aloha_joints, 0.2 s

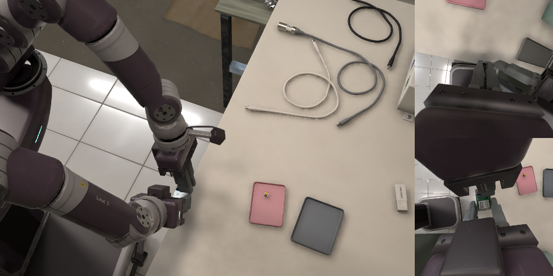R joints -12 34 14 104 -107 -33 31, 472 16 102, 14 56 -82, 98 4 19, 34. L joints -11 39 -7 118 44 19 151, 482 56 108, 21 -27 -94, -2 -96 28, 8. Torso joints 714. Camera 686 -344 1123, -17 45 -88, 96 27 -5
[-0.190, 0.686, -0.125, 2.060, 0.764, 0.337, 2.640, 0.09, -0.207, 0.599, 0.239, 1.821, -1.861, -0.576, 0.536, 0.36, 0.714]

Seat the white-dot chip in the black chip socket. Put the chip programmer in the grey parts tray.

[-0.191, 0.687, -0.122, 2.062, 0.775, 0.332, 2.630, 0.00, -0.207, 0.599, 0.239, 1.821, -1.860, -0.576, 0.536, 0.26, 0.714]
